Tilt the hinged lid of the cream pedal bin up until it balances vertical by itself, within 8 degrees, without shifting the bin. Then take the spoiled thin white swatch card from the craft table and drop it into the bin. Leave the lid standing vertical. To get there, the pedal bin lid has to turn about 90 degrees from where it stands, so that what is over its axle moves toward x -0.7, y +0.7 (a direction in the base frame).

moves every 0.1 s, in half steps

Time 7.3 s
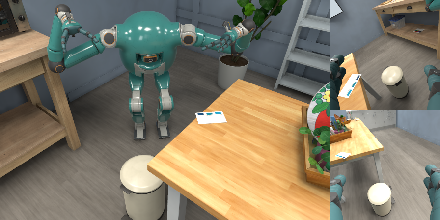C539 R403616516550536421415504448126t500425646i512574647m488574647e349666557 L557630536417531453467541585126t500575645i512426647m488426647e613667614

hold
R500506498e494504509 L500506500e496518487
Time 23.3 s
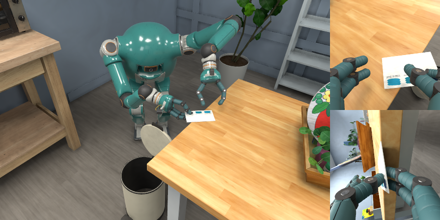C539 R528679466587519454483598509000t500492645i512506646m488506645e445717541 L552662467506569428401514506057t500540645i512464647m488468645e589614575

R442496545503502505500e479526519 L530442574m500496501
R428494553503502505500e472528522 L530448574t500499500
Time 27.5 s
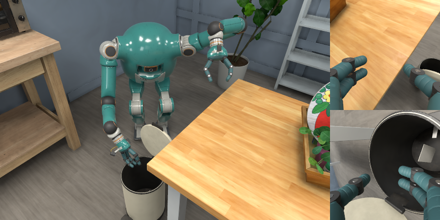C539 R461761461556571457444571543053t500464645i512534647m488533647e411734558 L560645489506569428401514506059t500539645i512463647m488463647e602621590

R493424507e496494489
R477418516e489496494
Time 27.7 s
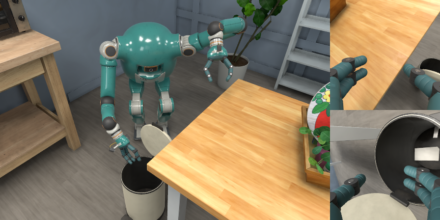C539 R460753462556571457444571543064t500459645i512540646m488540646e410734557 L560645489506569428401514506059t500539645i512463647m488463647e602621590

R463422528e476498500
R451432538500500500500e466500508
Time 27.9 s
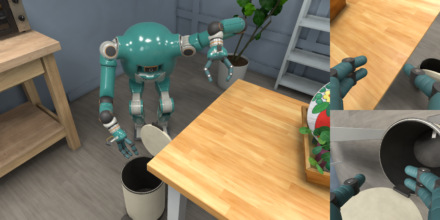C539 R458746464556571457444571543065t500458645i512540646m488540646e408733557 L560645489506569428401514506059t500539645i512463647m488463647e602621590

R444440543
R444448543
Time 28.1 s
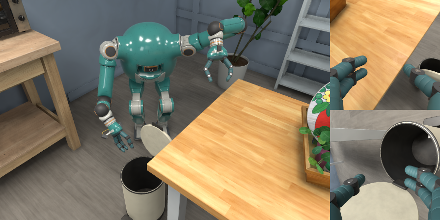C539 R452738469556570456444571543065t500458645i512541646m488541646e403734559 L560645489506569428401514506059t500539645i512463647m488463647e602621590

R449456538
R461468528
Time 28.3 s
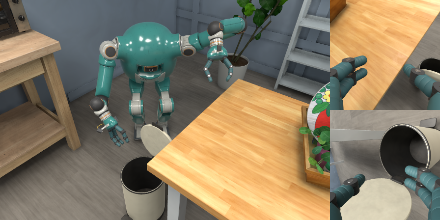C539 R445732474556570456444571543065t500458645i512541646m488541646e399733560 L560645489506569428401514506059t500539645i512463647m488463647e602621590

R475478518
R488490508
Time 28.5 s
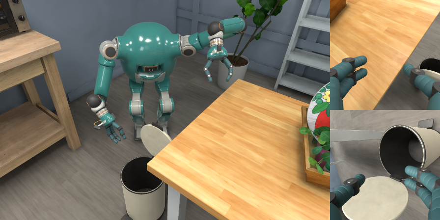C539 R442729476556570456444571543065t500458645i512541646m488541646e397733561 L560645489506569428401514506059t500539645i512463647m488463647e602621590

hold
R500500500
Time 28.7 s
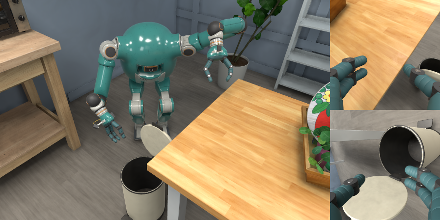C539 R441729477556570457444571543065t500458645i512541646m488541646e397733561 L560645489506569428401514506059t500539645i512463647m488463647e602621590

hold
hold
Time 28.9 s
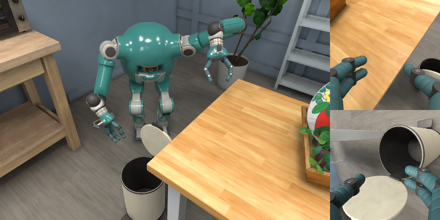C539 R441729477556570457444571543065t500458645i512541646m488541646e396733561 L560645489506569428401514506059t500539645i512463647m488463647e602621590

hold
hold
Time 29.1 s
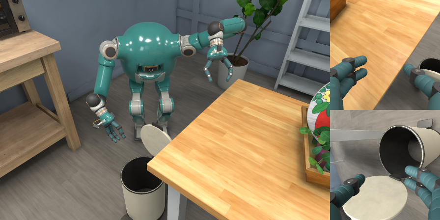C539 R441729477556570457444571543065t500458645i512541646m488541646e396733561 L560645489506569428401514506059t500539645i512463647m488463647e602621590

hold
hold
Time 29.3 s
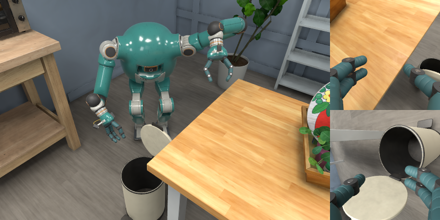C539 R441729477556570457444571543065t500458645i512541646m488541646e396733561 L560645489506569428401514506059t500539645i512463647m488463647e602621590

done
